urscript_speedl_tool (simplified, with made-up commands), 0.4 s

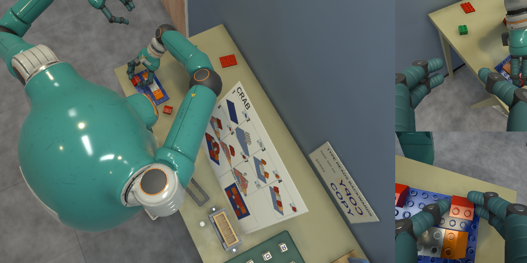R -234 1098 574, -56 77 -31, -66 -19 72, 28, tips 0 -24 145, 12 16 144, -12 26 147. L -253 961 768, 76 64 -14, -19 1 -98, 45, tips 0 31 146, 12 -31 146, -12 -30 147. Base. Camera 1130, 0 95 31, 100 0 0

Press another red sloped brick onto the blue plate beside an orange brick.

right: speedl(in_tool([0.024, 0.008, -0.030, 0.00, 0.00, 0.00]), a=5)
right: rq_move(182)
right: set_thumb([0.000, -0.002, 0.000])
right: set_index([0.000, 0.012, 0.003])
right: set_middle([0.000, -0.004, -0.001])
left: speedl(in_tool([0.000, 0.000, 0.000, 0.00, 0.00, 0.00]), a=5)
left: rq_move(164)
left: set_thumb([0.000, 0.000, 0.000])
left: set_index([0.000, 0.000, 0.000])
left: set_middle([0.000, 0.000, 0.000])
set_base([0.000, 0.000, 0.000])
